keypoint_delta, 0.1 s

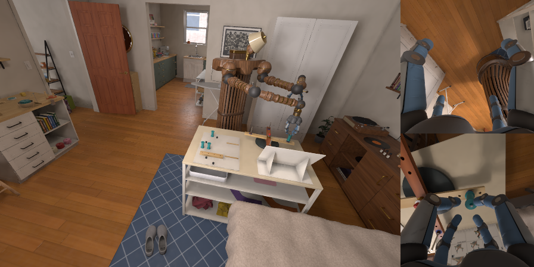R 928 800 1392, 2 100 -3, 31 -3 -95, 49, tips 0 -34 179, 34 0 179, 0 34 179, -34 0 179. L 1246 712 2050, 0 100 0, 6 0 -100, 195, tips 0 110 179, 110 0 179, 0 -110 179, -110 0 179. Base. Camera 1790, 3 53 85, 100 -6 0

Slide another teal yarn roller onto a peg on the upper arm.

R456481508498499501498500501t500501500i500500500m500500501r500500500 L500500500
